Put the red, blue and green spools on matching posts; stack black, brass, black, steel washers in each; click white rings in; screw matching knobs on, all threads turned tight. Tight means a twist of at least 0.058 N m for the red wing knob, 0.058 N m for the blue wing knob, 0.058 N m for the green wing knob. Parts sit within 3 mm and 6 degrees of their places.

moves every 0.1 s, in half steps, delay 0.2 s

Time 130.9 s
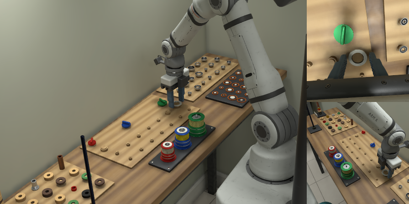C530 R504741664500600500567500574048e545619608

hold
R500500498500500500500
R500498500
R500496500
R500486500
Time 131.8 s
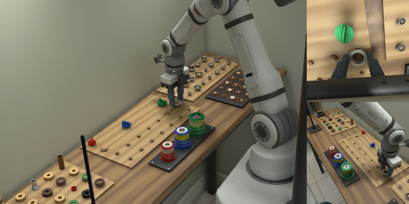C530 R505737664500600500567500574039e547617605

R530432410
R540446390
R541460384
R541476384
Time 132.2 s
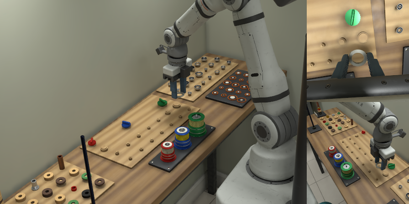C530 R509724650500600501567500574039e557609588

R539486385
R534496403
R527502424
R518506453
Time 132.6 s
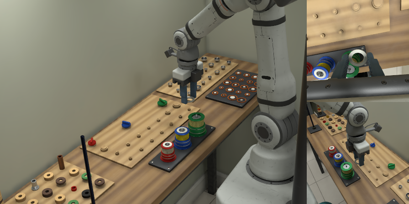C530 R517719628500600501567500574039e570605571

R510508471
hold
R501502496
hold
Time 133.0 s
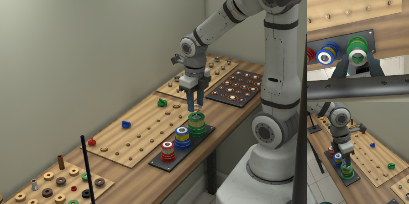C530 R520720619500600500567500574039e574604567

hold
R500508500
R500518500
R500530500
R500534500
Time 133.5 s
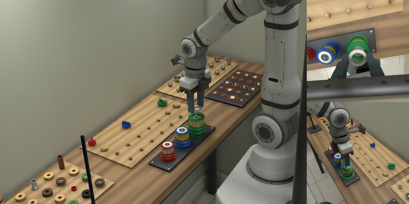C530 R520721618500600500567500574039e573605568

R500530500
R500518500
hold
hold
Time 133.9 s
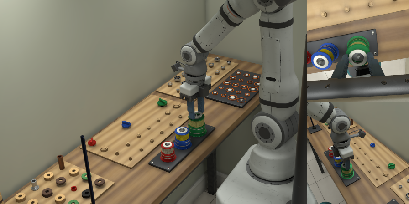C530 R520727618500600500567500574039e570605571

R500500500500500500510
R500500500500500500505
hold
hold
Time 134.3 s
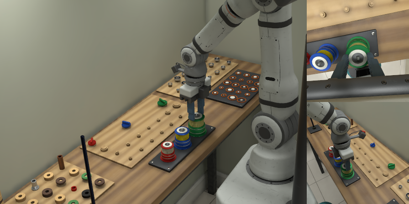C530 R520727618500600500567500574040e570605571

hold
R500494500
R500486500
hold
hold
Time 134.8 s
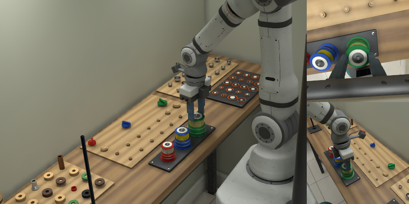C530 R520727618500600500567500574044e570605571

hold
R500500500500500500482
hold
hold
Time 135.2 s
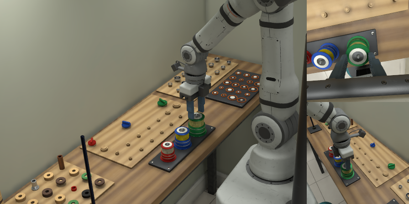C530 R520726618500600500567500574044e571605570

hold
hold
hold
hold
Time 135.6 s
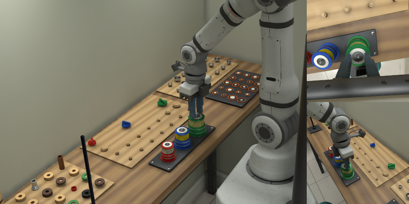C530 R520726618500600500567500574026e571605570

R500506500
R500512502
R500516502
R500518500
R500524500
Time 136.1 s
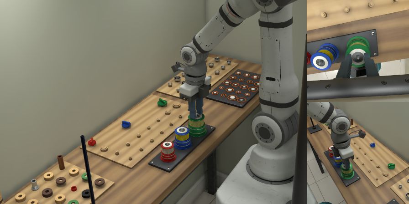C530 R520726618500600500567500574026e570605571

R500526500
R500528500
R500526500
R500514500
R500502500
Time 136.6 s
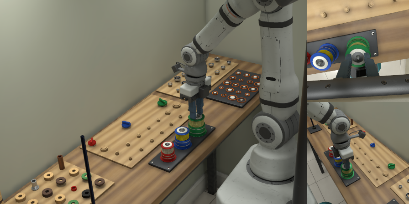C530 R520727618500600500567500574026e570605571

R500500500
hold
hold
R500486500500500500510
R496474499
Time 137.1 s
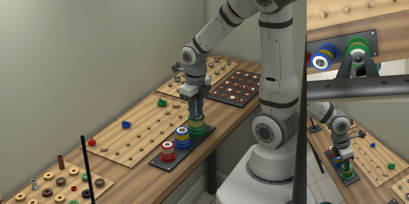C530 R520727618500600500567500574026e570605571

R472468496
R444472493500498500500
R410482490500496500500
R388492488500496500500
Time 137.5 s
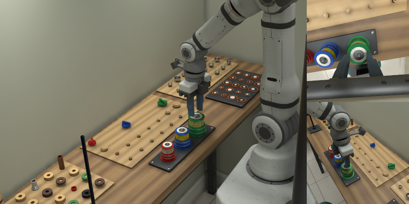C530 R519723618500600500567500574036e572605569

R374504485500496500500
R371508484500496502500
R373510485500494502500
R374512485
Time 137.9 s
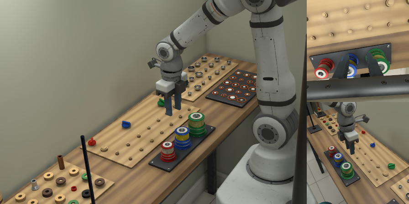C530 R495721616501600500565499576036e557607577

R374516485500494502500
R374518485500494502500
R374518485
R374520485500496500500
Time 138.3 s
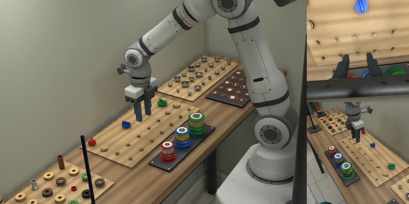C530 R473723613500600500562499578036e543611581

R379522484500494502500
R385524485500494502500
R404522489500496502500
R424520493500496502500
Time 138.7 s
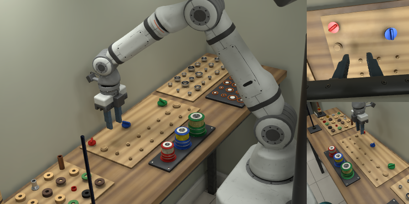C530 R448727610501600500559499580036e524620584

R454512495500496502500
R474508497
R488504498500498500500
hold
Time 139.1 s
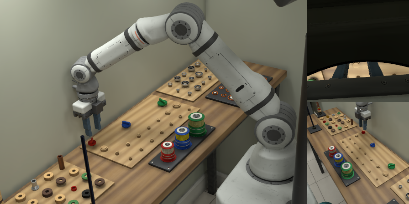C530 R432731608500600500557500582036e511630585

hold
R502498500
hold
hold
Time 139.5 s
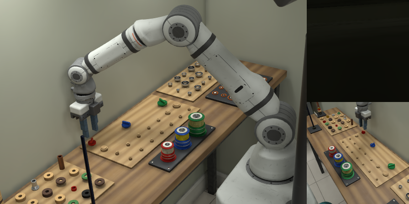C530 R431731608500600500556500583036e511630585

R500514500
R500530500
R500544500
R500546500
R502536500
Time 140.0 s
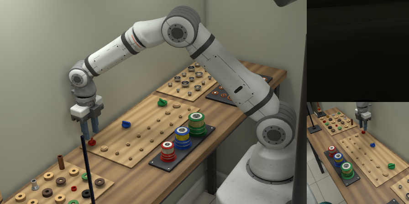C530 R431735608500600500556500583036e510631585

R500522500
R500508500
hold
hold
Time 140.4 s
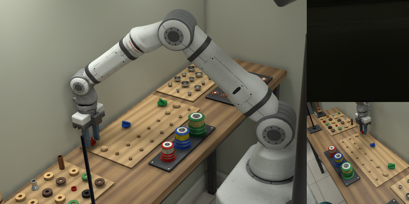C530 R431742608500600500556500583036e507634586

hold
hold
R500498500500500500488
hold
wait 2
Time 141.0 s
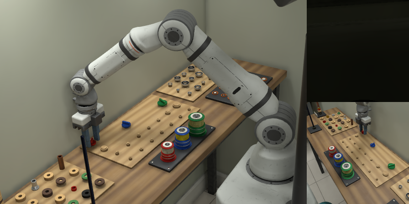C530 R431741608500600500556500583027e507634586

hold
R500490500500500500497
R502478498500494500497
R509460496500470500500
R520448492500440500500
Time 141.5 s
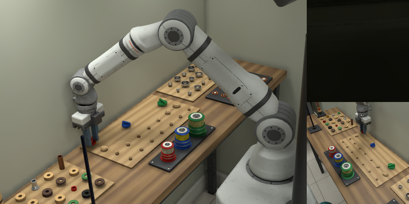C530 R431740608500600500555500583026e508633585

R544442484500418500500
R568444475500406500500
R584452468500396500500
R589462465500390500500
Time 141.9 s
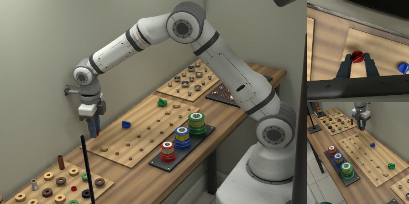C530 R437730606500600500517500599026e514628584

R593472463502386498500
R595478464502382498500
R595482464500378498500
R595486464500378498500
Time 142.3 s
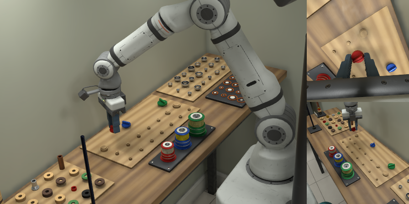C530 R457723598499600501436499577026e534614577

R597488464500378498500
R597492462500378498500
R595496464500382500500
R588502467500386500500
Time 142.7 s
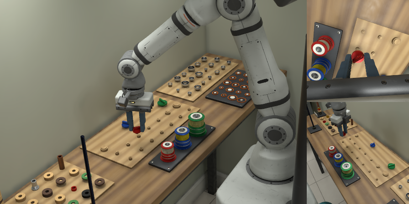C530 R476720590500600500400500503026e551608572

R575504472500392498500
R557506479500398498500
R536506485500408498500
R522504492500422500500
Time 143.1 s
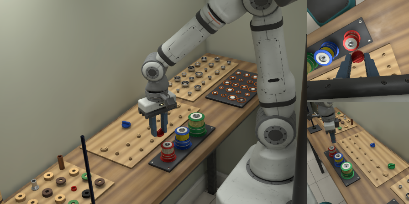C530 R491721584500600500425500434026e564605569

R509502498500450500500
hold
hold
hold
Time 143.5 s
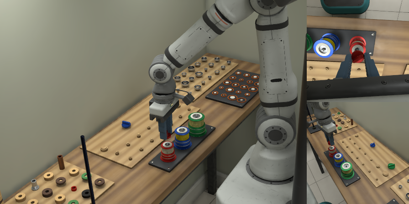C530 R494721583500600500455500411026e566605568

R500508498
R500518498
R500530498
R500534500
R502528500
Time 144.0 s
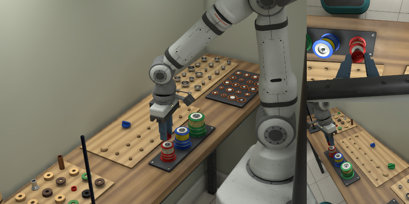C530 R494724583500600500454500411026e564605569

R500516500
R500506500
hold
hold
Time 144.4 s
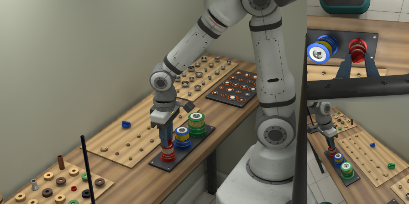C530 R495728583500600500454500411027e561605569

R500504500500548500495
R500504500500598500500
R502504500498628500500
R502504500498630502500
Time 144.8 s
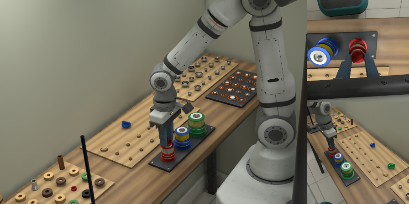C530 R495728583500600500430500429026e561606569

R502504500498630502500
R502504500500630500500
R502502498498632500500
R502502498498632500500
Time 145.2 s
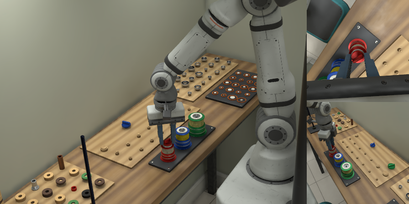C530 R495728584499600500400499509026e562605569

R502502498498632500500
R502502498498630500500
R500502498498630500500
R501502496498630500500
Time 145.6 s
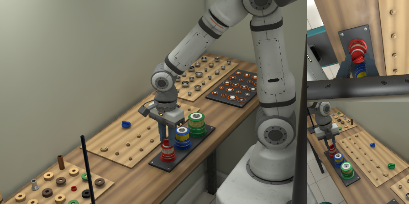C530 R495728583499600500445500584026e562605569

R501502496498630500500
R501502496498630500500
R498502498498630500500
R498502498498630500500
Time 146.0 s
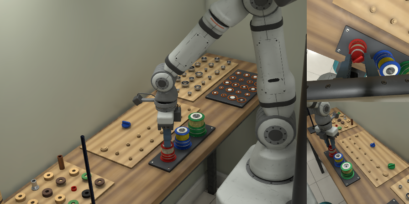C530 R495728583499600501530500595026e562605569

R498502498498630500500
R498502498498630502500
R498502498498630502500
R498502500498632502500
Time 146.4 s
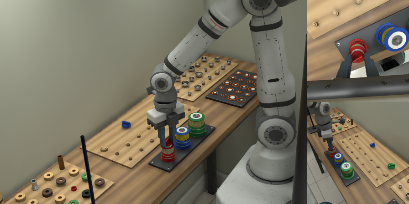C530 R495728583500600500593500537026e561605569

R498502500498632500500
R498502500500630500500
R498502500500630500500
R498502500500630502500
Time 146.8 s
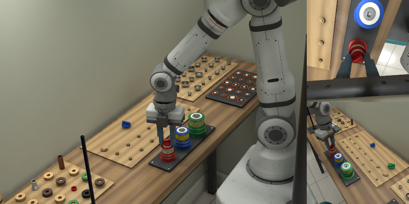C530 R495729583500600500587500450026e561606569

R498502502498630502500
R500502502498622502500
R500502500500582500500
hold
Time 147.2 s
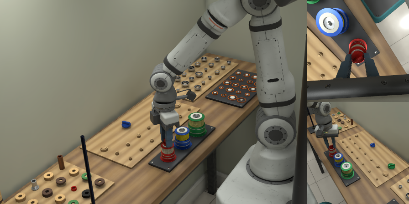C530 R494729583500600500518500402026e561606569

hold
hold
R500500500
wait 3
R500500500500500500510
R500500500500500500507
hold
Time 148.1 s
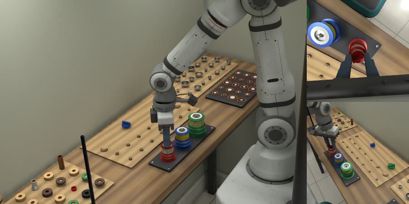C530 R494729583500600500503500400026e561606569

hold
R500500500500498500500
R502500500500460500500
R502502498500412500500
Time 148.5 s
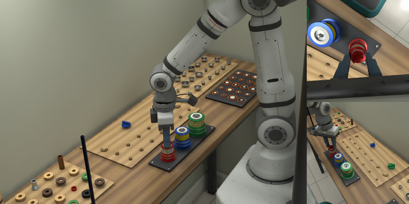C530 R495729583500600500503500400033e561606569

R502502498500380500500
R500500500500372500500
R500500500500370500500
R500500500502370500500
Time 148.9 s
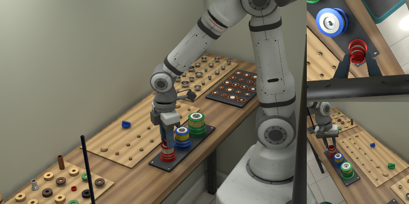C530 R495729583500600500559500419033e561606569

R500500500502370500500
R500498500502370500500
R502500500500370498500
R502500500500370498500
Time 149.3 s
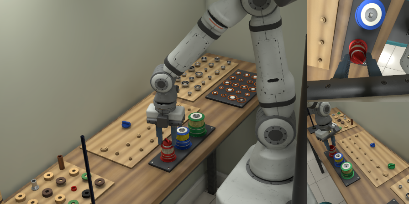C530 R495729583499600500599501484033e561606569

R500500500500370498500
R500500500500370500500
R500500500502370500500
R500500500502370500500
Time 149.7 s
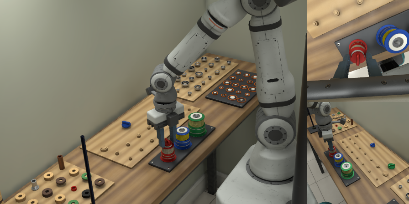C530 R495729583500600500566500575033e561606569

R500498500502370500500
R500500500500370500500
R500500500500370498500
R500500500500370498500
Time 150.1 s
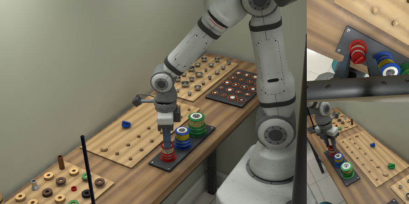C530 R495729583500600500494500600033e561606569

R500500500502370500500
R500500500502372500500
R500500500502370500500
R500500500500370500500
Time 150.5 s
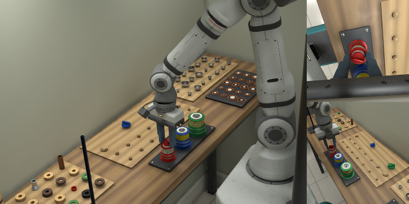C530 R495729583500600500413500549033e561606569

R500500500500370500500
R500498500500370500500
R500500500502370500500
R500500500502374500500
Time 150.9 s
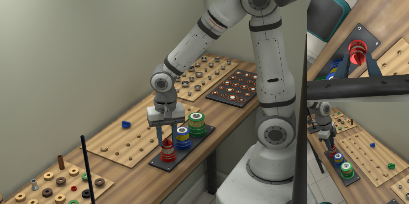C530 R495729583500600500404500473033e561606569

R500500500500410500500
R500498500500458500500
hold
hold
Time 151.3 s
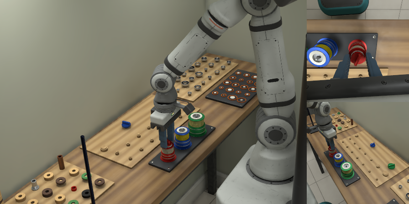C530 R495729583500600500456500410033e561606569

hold
R500500500500500500490
hold
hold
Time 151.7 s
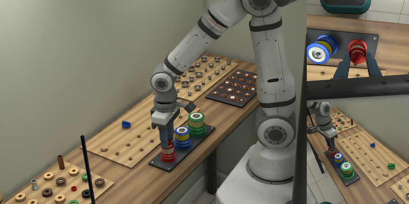C530 R495729583499600500457500410033e561606569

hold
hold
hold
R500500500500520500495
R500500500500564500500
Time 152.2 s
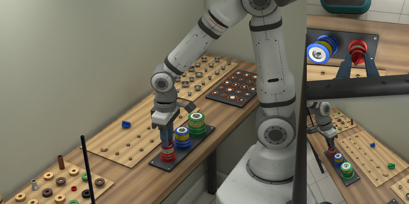C530 R495729583499600500457500410027e561606569

R500500500498606500500
R500500500498626500500
R500500500498630500500
R500500500500630500500
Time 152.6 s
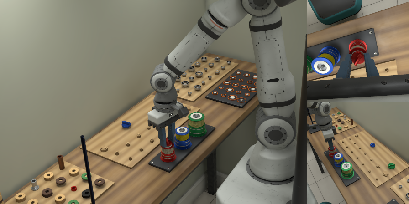C530 R495729583500600500419500441027e561606569

R500500500500630500500
R500500500500630502500
R500500500500630502500
R500500500498630502500
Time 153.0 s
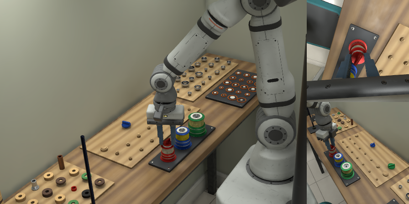C530 R495729583500600500407500537026e561606569

R500500500498630500500
R500500500498630500500
R500500500498630500500
R500500500498630500500
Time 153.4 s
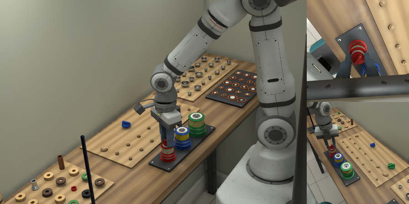C530 R495729583500600500470500596026e561606569

R500500498498630500500
R500500498498630500500
R500500498498630502500
R500500498498630502500
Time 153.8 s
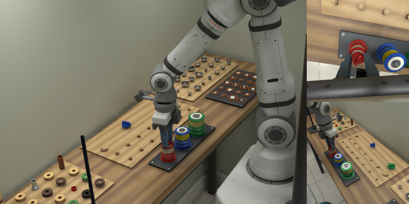C530 R495729583500600500556500583026e561606569

R500500498498630502500
R500500498498630500500
R500500498498630500500
R500500498498630502500
